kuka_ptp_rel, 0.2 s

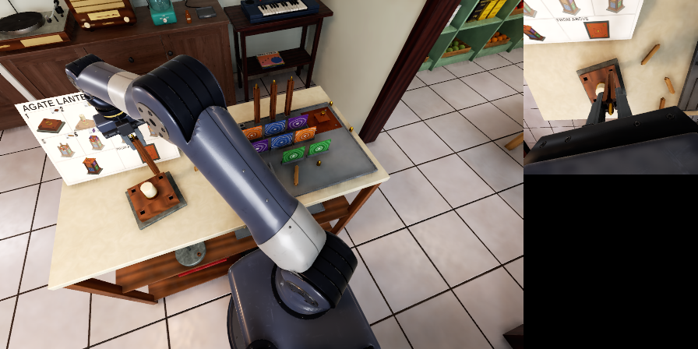R joints -34 53 48 0 79 19, 558 331 229, 0 0 -100, 25 -97 0, 20. Torso joints 535. Base. Camera 8 132 757, 52 -18 -84, -33 -94 0

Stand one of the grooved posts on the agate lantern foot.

PTP_REL {A1 0.15, A2 0.54, A3 0.55, A4 0.14, A5 -1.24, A6 -0.43}
GRIP(0.0)
